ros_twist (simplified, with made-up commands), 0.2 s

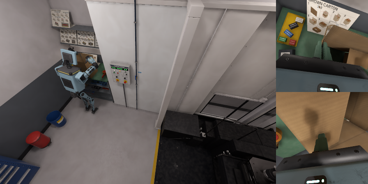R 531 35 1157, 29 38 -88, -18 92 34, 0. L 550 333 1294, 59 12 -80, 19 -98 0, 5. Base. Camera -1013 -1786 2589, 61 25 -75, 38 -92 0

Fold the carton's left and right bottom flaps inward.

right_twist: {linear: {x: 0.052, y: 0.000, z: 0.001}, angular: {x: 0.00, y: 0.00, z: 0.00}}
right_gripper: {position: 0.000}
left_twist: {linear: {x: 0.000, y: 0.000, z: 0.000}, angular: {x: 0.00, y: 0.00, z: 0.00}}
left_gripper: {position: 0.000}
cmd_vel: {linear: {x: 0.000, y: 0.000}, angular: {z: 0.00}}
